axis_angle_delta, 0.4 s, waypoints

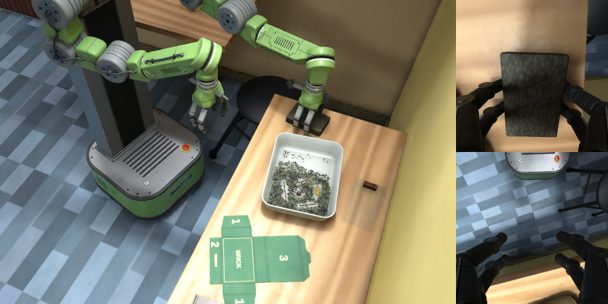R 481 -53 866, 0 0 -100, 0 100 0, 69, tips 18 -43 147, 18 42 147, -18 42 147, -18 -43 147. L 692 197 796, 0 0 -100, -13 99 0, 75, tips 18 47 147, 18 -44 147, -18 -44 147, -18 46 147. Base. Camera 1116 -713 1907, -39 46 -80, 77 64 0

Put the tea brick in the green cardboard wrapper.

right position: 0.0 0.0 0.0; gripper: 7.0; thumb: 0.0 0.0 0.0; index: 0.0 0.0 0.0; middle: 0.0 0.0 0.0; ring: 0.0 0.0 0.0
left position: 0.0 0.0 2.3; gripper: 6.0; thumb: 0.0 -0.6 0.0; index: 0.0 1.0 0.0; middle: 0.0 1.0 0.0; ring: 0.0 -1.1 0.0
